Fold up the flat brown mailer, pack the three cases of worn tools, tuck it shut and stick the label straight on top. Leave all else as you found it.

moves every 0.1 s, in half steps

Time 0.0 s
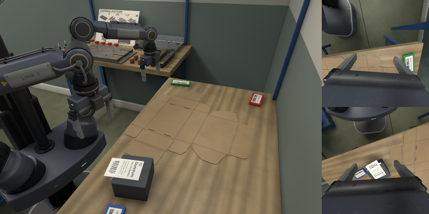C535 R443609379500600500560500580110e370561353 L481632510500600500560500580110e412557477

R497498500500500500491 L497498500500500500491
R487506490 L492498469
R471518475501500499483 L482496420499500501483
R458524465503500497500 L474494389
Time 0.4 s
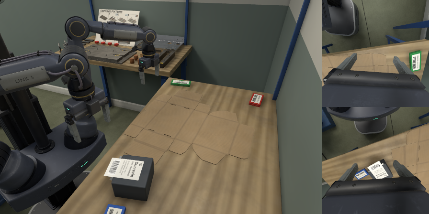C535 R439612376500600500560499580099e366560352 L479631499499600499560501580104e408556476

R455526465503500497478 L471496383499500501474
R460526467503500497500 L474496386496500501500
R460526467503500497491 L477496386494500503492
R458526465503500497500 L474496384
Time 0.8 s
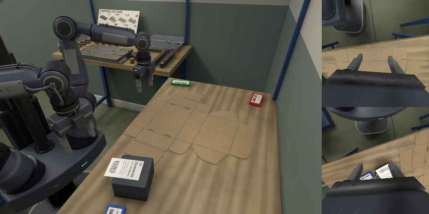C535 R430618368502600503560496580075e354559348 L474631474498600497560503580076e399556476

R460524467503500497492 L474498386497500503491
R458524465 L474496384
R458526465501500499491 L474496384496500501492
R460526467504500499500 L475498385494500503500
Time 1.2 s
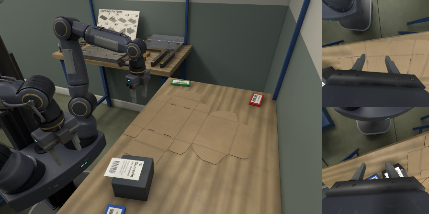C535 R422624361504600505560494580058e343558347 L469630448497600496560505580059e398557478

R460526467504500499492 L477498384494500503491
R460526467503500497500 L475498385
R458526468 L475496385496500501500
R468518475501500499500 L482496415
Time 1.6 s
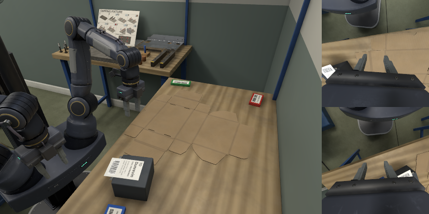C535 R413630353505600507560491580050e334558348 L464630423495600494560508580050e409557480

R487506490 L492498463
hold
hold
hold
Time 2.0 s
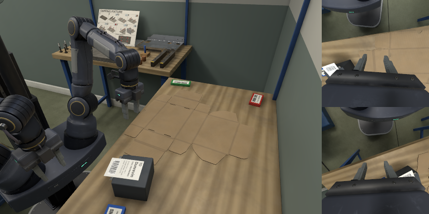C535 R412630353505600507560491580050e332558349 L464630421495600493560508580050e412558480

hold
hold
R496498501 L499498501
hold
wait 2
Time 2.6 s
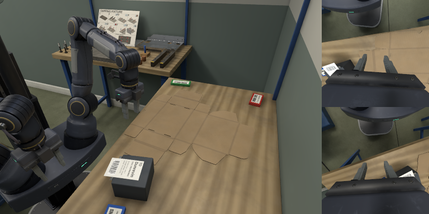C535 R412630353505600507560491580050e332558349 L464630421495600493560508580050e412558480

R500496500 L499496501
R499486501e501488499 L499486501e497486497
R499472501e500472500 L499472501e497470497
R497462500e500460500 L499462501e500460500
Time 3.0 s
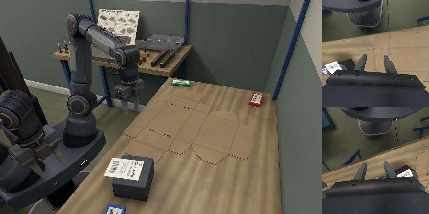C535 R412626353505600507560491580050e332555349 L464626421495600493559508580050e411555479

R499462501e500462500 L497462500e500462500
R499474501e501472499 L497474500e501472499
L499490501
hold
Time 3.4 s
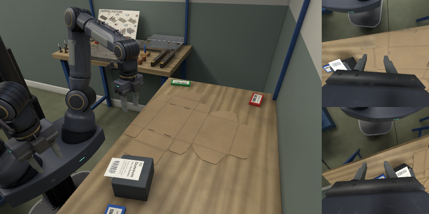C535 R412621353505600507560491580050e332549348 L464621421495600493560508580050e412548479

hold
hold
hold
B500504501
B499513504
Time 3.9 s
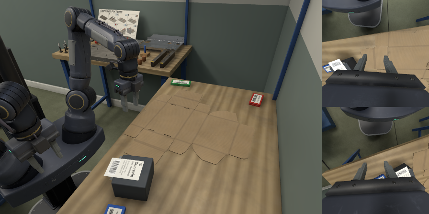C535 R413621353506600508560491580050e332549349 L464621422495600493559508580050e412549480

R500498503 B499525507
B498537510
B497546513
B496554516
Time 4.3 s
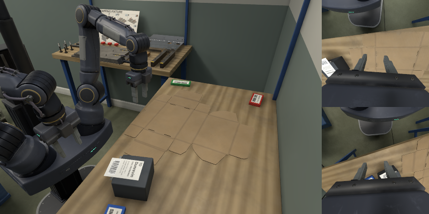C535 R425621370505600508557491582050e343549361 L474621441495600493557508582050e418549494

B496559517
L497498500 B496564518
B496563518
B496563518
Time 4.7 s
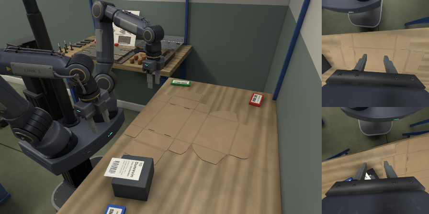C535 R443621397505600508552491585050e361549382 L488621470496600493552508585050e429549520

B496561518
B497553516
B498545513
B498536510
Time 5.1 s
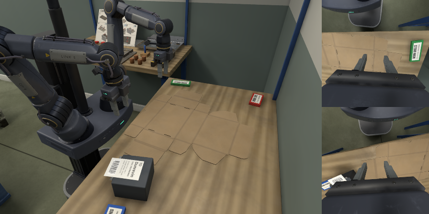C535 R456621420504600508548491587050e376549403 L498621495496600492548509587050e437549543

B498527508
B499515504
hold
hold
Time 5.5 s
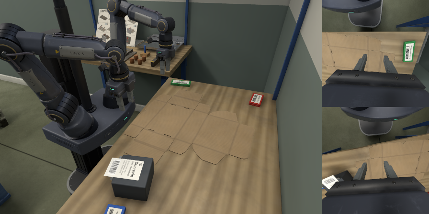C535 R459621426504600508548491588050e380549410 L500621501496600492547508588050e440549551

hold
hold
hold
hold
hold
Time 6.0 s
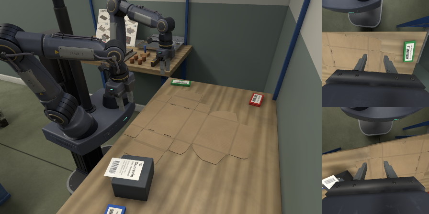C535 R459621426504600508548491588050e380549409 L500621501496600492547508588050e440549551

R499550501 L499550501
R500600500 L499600501
R500618500 L500618500
R500612500 L499612501
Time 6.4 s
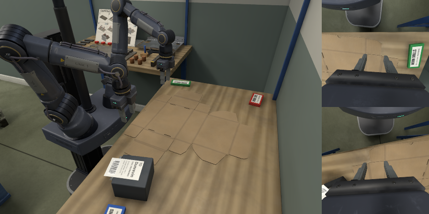C535 R459639426504600508547491588050e386550408 L500639501496600493547508588050e447550551

R497594500499498499500 L497594503
R499568501 L499566501
R497552500 L499552501
R497540500 L499540501
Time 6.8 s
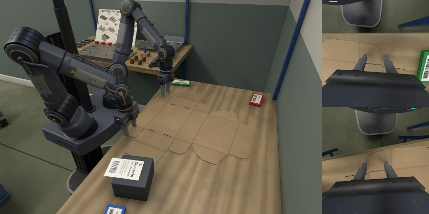C535 R459656426504600508547491588050e396551405 L500656501496600493547508588050e458552551

R497522500 L497522500
hold
R499506501 L497504500499500501500
hold
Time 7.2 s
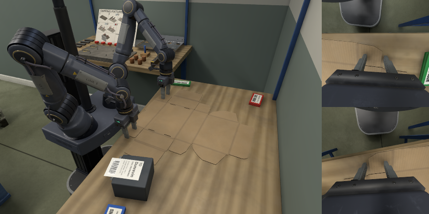C535 R459658425504600507547492588050e398552405 L500658501497600493547508588050e460553551

hold
R500504506503496500500 L494504494499506501500
R501504513503490500500 L490502490499510501500
R504504516501492499500 L490504487497508500500
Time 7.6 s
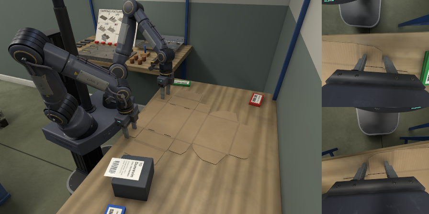C535 R459658426503600506544493589052e398552405 L499658501496600494550507586051e460553551

R507504516 L492502489
R505500511 L493498490
R504494510503500494500 L496494493
R503488509496500482500 L496488493488500487500
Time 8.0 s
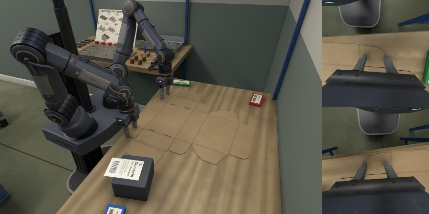C535 R460658427504600506543493590051e398552406 L499658500497600493551507586051e460553551

R503482509491502467500 L494482494479498473500
R503474509488504459500 L492476491472496468500
R507472510491506459500 L493472487471494473500
R511466517501508472500 L492466483478492483500
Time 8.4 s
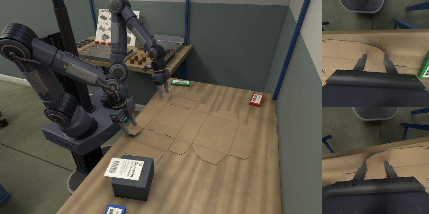C535 R460654428529596496544490589052e386549409 L499654499518596477550511586052e440549550

R514462523507508487500 L489464477486492497500
R518460533507504493500 L482464470
R522464540504500496489 L478466463496498504489
R520472541504500499500 L475472460
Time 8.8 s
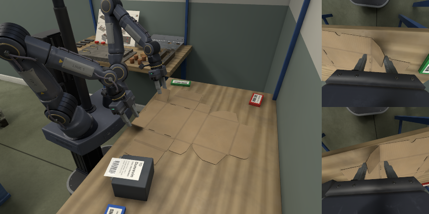C535 R464646434534594498547485587051e382549410 L496646493521594473546515587050e432548550

R519484540506500497479 L477484461494502503480
R521494539507500496500 L479496461491502503500
R521504539507500496500 L478504460490500504500
R521512539510500493500 L477512461491500505500
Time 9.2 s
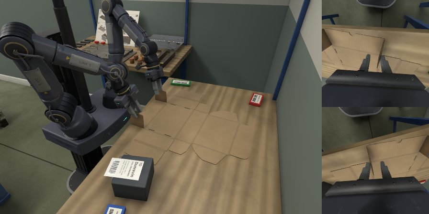C535 R468644442536593502547480586030e387549411 L491644485519593468546520586030e433548551

R519520540513500493500 L478520463489500508500
R516526531516500490500 L482526470483500508500
R512530524517500489500 L486530477481500510500
R507530516513498493500 L490530484487500507500
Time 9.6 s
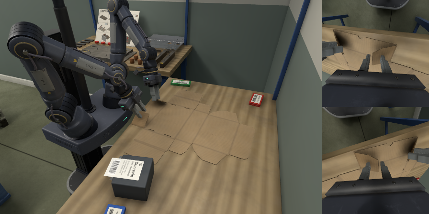C535 R472650449542590512545468583030e394549411 L487650478513590458545532583030e442549551

R504526510507498496500 L492526489493500504500
R500518506504500499500 L494518494
R500508503 L497508497
R499504501 L499504499
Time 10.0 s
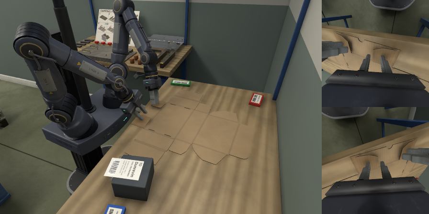C535 R473654451543589516544464582030e398549412 L487654476511589455544536582031e448550551

hold
R497502500
hold
L499502499
R497500500 L499498499499500499500
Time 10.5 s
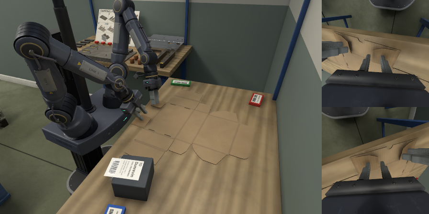C535 R473654451544589515544464582029e398549412 L487654476511589456544536582030e448550551

R499484501497502497500 L499482499496500496500
R497464497494504494500 L499464501497498491500
R490452487480504497500 L504452513507496482500e417492494
R484452474467504501500 L512452527519496473500
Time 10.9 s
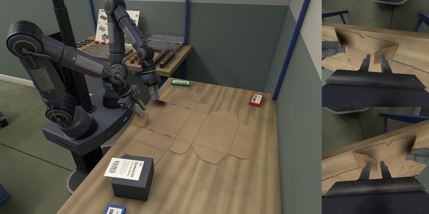C535 R471647449546589505545472585030e392548413 L488646478521589459546528584030e436549551

R477468461462504504500 L519470540523496469500
R474490453462504504500 L526490544523496469500
R488512456468502498500 L530510535517498472500
R502526465477500494500 L531524520509498478500
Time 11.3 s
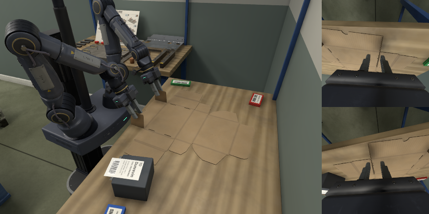C535 R468646439546587481547494588030e389548415 L493646486541587473547505588030e423548546

R506528472483500494500 L528528509503498483500
R505524479487500496470 L520522506502500487470
R503514489492500497500 L510512504502500493500
hold
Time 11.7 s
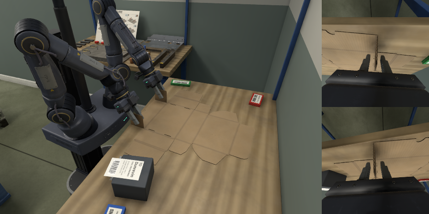C535 R470650435548584474547500588030e395548417 L497650488548584474547500588030e426546538

hold
hold
hold
hold
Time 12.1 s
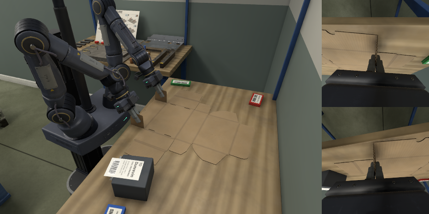C535 R469650436548584474547500588002e395548417 L497650488548584474547500588003e425546538

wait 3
R497498500500500500500
Le510500510
Le517502520
Le519504523
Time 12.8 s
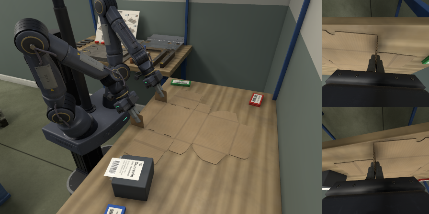C535 R469650436548584474547500588002e395548417 L497650488548584474547500588003e427546540

Le521504524
Le521504524
Le521506524
Le521506524
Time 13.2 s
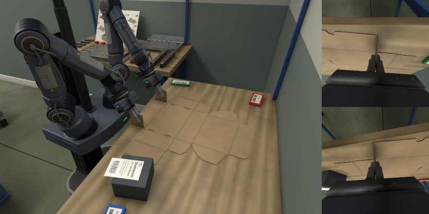C535 R469650436548584474547500588002e395548417 L497650488548584474547500588003e432547546

Le521506522
Le518506519
Le515506516
Le514506514
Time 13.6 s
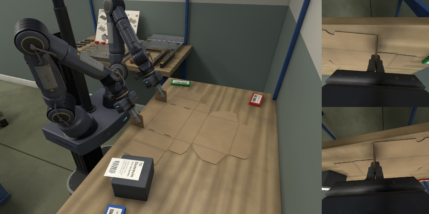C535 R469650436548584474547500588002e395548417 L497650488548584474547500588003e435548550

Le514504514
hold
Le511504512
hold
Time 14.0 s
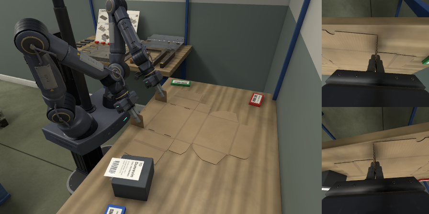C535 R469650436548584474547500588002e395548417 L497650488548584474547500588003e438549553

Le511504509
hold
Le511504509
hold
